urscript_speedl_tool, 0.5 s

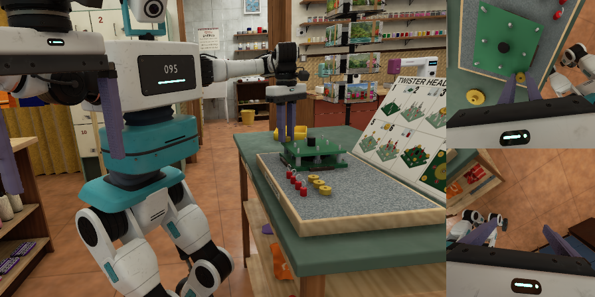R -208 114 361, 0 100 0, -57 0 -82, 128. L 190 233 896, 0 100 0, -86 0 -51, 26. Base. Camera 333, -2 28 96, 100 6 0

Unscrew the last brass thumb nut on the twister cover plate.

speedl(in_tool([0.000, 0.000, 0.000, 0.00, 0.00, 0.00]), a=5) # right
rq_move(0) # right
speedl(in_tool([0.000, 0.000, 0.000, 0.00, 0.00, -2.26]), a=5) # left
rq_move(255) # left
set_base([0.000, 0.000, 0.000])
